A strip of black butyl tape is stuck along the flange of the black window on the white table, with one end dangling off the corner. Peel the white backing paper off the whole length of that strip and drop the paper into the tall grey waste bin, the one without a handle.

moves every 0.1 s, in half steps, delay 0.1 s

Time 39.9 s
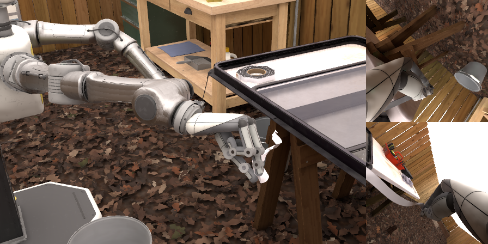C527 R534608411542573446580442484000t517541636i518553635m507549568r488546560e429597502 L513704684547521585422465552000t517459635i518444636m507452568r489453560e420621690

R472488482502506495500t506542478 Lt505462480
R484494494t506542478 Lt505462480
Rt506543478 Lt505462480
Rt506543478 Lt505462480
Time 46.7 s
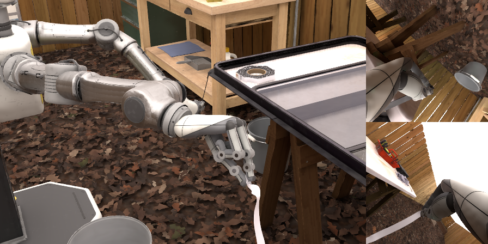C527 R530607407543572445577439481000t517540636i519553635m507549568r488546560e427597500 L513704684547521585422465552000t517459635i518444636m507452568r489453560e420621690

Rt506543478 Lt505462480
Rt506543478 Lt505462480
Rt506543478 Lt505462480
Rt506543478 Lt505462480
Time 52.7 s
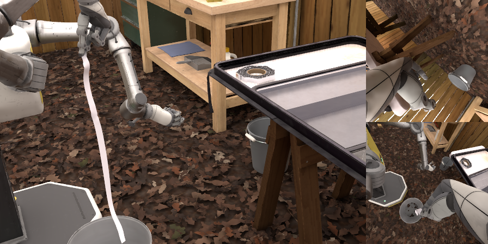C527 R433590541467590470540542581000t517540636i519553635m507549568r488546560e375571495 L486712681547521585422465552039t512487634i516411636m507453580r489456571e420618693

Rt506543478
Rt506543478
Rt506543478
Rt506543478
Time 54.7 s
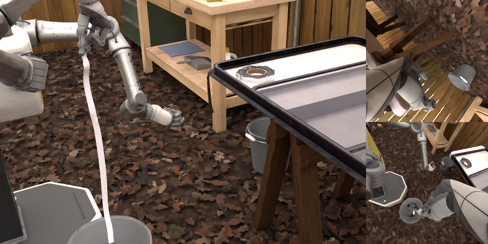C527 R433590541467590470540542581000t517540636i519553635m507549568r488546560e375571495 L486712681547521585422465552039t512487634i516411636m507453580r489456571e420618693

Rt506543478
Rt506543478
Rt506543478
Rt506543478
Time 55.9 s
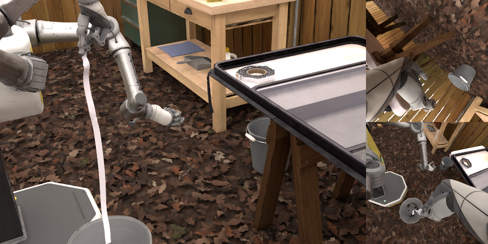C527 R433590541467590470540542581000t517540636i519553635m507549568r488546560e375571495 L486712681547521585422465552039t512487634i516411636m507453580r489456571e420618693

Rt506543478
R497502503t506543478
R502518510499500503500t506543478
R507542516499498507500t506543478
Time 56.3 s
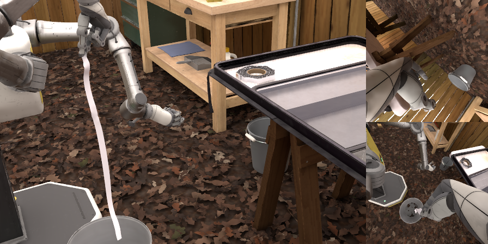C527 R433591541466589470540542581000t517540636i519553635m507549568r488546560e375571495 L485712681547521585422465552039t512487634i516411636m507453580r489456571e420618693

R508572514499498512500t506543478
R503594507500496515500t506543478
R498604501500496515500t506543478
R496604500500496515500t506543478
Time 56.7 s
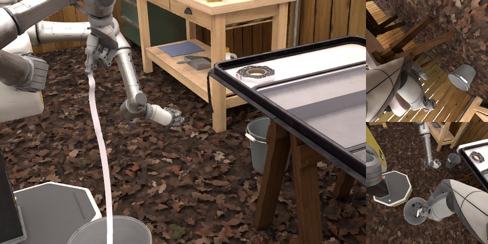C527 R435608544458585469534546582000t517540636i519553635m507549568r488546560e377571494 L486712681547521585422465552039t512487634i516411636m507453580r489456571e420618693

R496604500500496515500t506543478
R498606501500496515500t506543478
R498606501500496515500t506543478
R497606499500496515500t506543478
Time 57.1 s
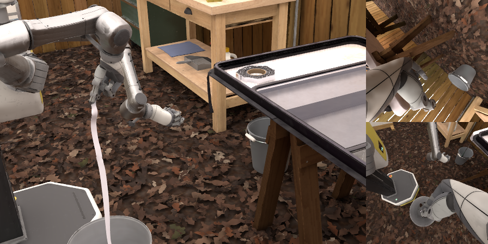C527 R434631543448579468525550583000t517540636i519553635m507549568r488546560e381571494 L485712681547521585422465552039t512487634i516411636m507453580r489456571e420618693

R497604499499496513500t506543478
R496604502498496514500t506543478
R496604502498496514500t506543478
R497606499499496513500t506543478
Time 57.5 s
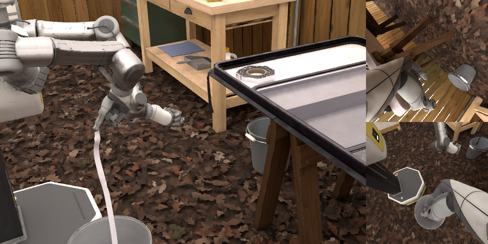C527 R433654543439571465516554583000t517540636i519553635m507549568r488546560e392574495 L485712681547521585422465552039t512487634i516411636m507453580r489456571e420618693

R497606499500496515500t506543478
R497606499500496515500t506543478
R498604501499496513500t506543478
R498604501499496513500t506543478
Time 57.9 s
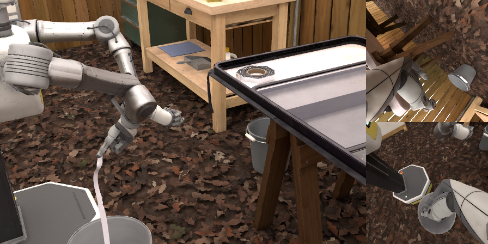C527 R433678543431563464506555583000t517540636i519553635m507549568r488546560e409583495 L486712681547522585422465552039t512487634i516411636m507453580r489456571e420618693

R496606502499496513500t506543478
R496606500499496513500t506543478
R497606499498496516500t506543478e566586521
R497606499498496516500t506543478
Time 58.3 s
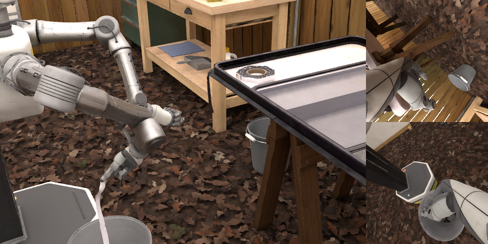C527 R432701542425553462497556583000t517540636i519553635m507549568r488546560e424599497 L486712681547522585422465552039t512487634i516411636m507453580r489456571e420618693

R498604501499494513500t506543478
R496606500499494513500t506543478
R496606500499496513500t506543478
R498604501499496513500t506543478
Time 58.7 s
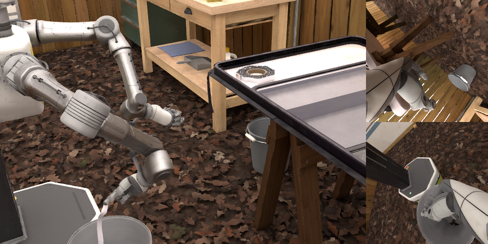C527 R432724542420543459487555582000t517540636i519553635m507549568r488546560e436620503 L485712681547522585422465552039t512487634i516411636m507453580r489456571e420618693

R498588501499496512500t506543478
R497566499500496509500t506543478
R497534499t506543478
R498510501t506543478
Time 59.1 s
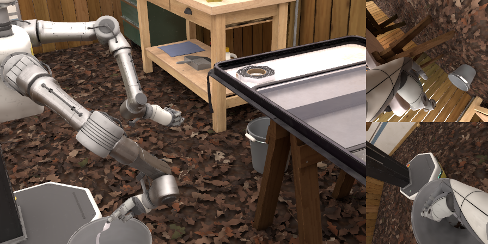C527 R432741542417535457480554582000t517540636i519553635m507549568r488546560e441639511 L486712681547522585422465552039t512487634i516411636m507453580r489456571e420618693

R498498501499500498500t506543478
Rt506543478
Rt506543478
Rt506543478
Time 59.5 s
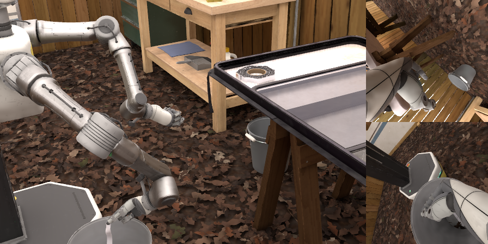C527 R431742542417535457480554582000t517540636i519553635m507549568r488546560e441641512 L486712681547521585422465552039t512487634i516411636m507453580r489456571e420618693

Rt505536483i506470483m500500501r500500501
R500496500t500509496i501498498m500499505r501499505
R500492500t495474500i498533502m500501508r501498508
R498490501t494465499i497545500m500499510r500500507
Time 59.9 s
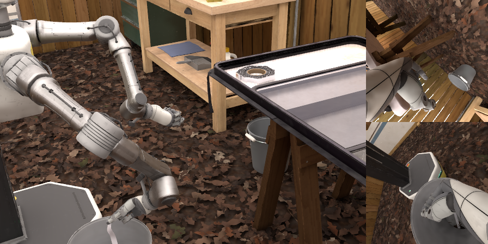C527 R432741542417535457480554582000t517540635i519555635m507548571r489545563e441641512 L486712681547521585422465552039t512487634i516411636m507453580r489456571e420618693

R498468501t494461498i498544499m500499508r500499506
R498430501t497480498i499521498r500499504e497444484
R498402501t499493499i500505500
R498394501
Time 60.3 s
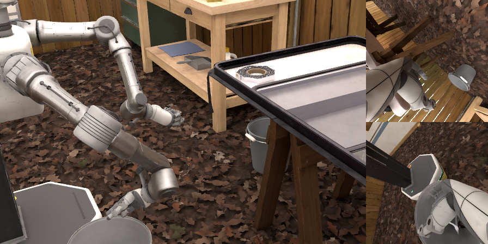C527 R432731542417536457481554582055t511503634i516600635m507547580r489544571e441634509 L486712681547521585422465552039t512487634i516411636m507453580r489456571e420618693

R498394501t500501500
R500394500i500499500
R501416502
R498458501
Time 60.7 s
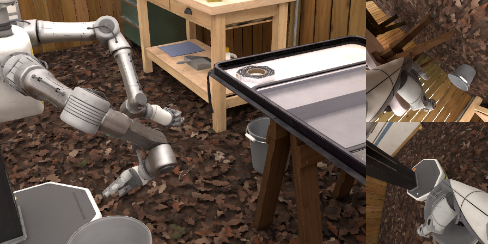C527 R432709542418536457481554582053t511503634i516599636m507547580r489544571e436617504 L486712681547521586422465552039t512487634i516411636m507453580r489456571e420618693

hold
hold
hold
hold
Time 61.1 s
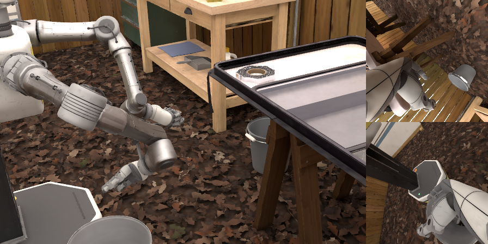C527 R432707542417535457481554582053t511503634i516599636m507547580r489544571e435614503 L486713681547521585422465552039t512487634i516411636m507453580r489456571e420618693

hold
R500498500
hold
hold
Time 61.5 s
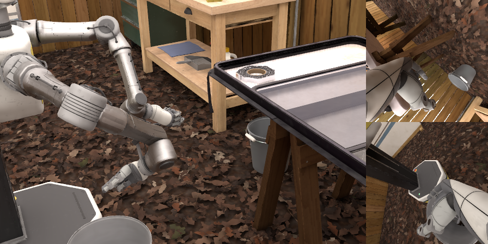C527 R432707542417535457480554582053t511503634i516599636m507547580r489544571e435615503 L486712681547521585422465552039t512487634i516411636m507453580r489456571e420618693

hold
hold
hold
hold
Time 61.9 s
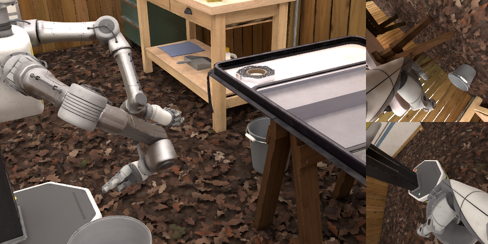C527 R432707542417535457480554582053t511503634i516599636m507547580r489544571e435615503 L486712681547521585422465552039t512487634i516411636m507453580r489456571e420618693

done
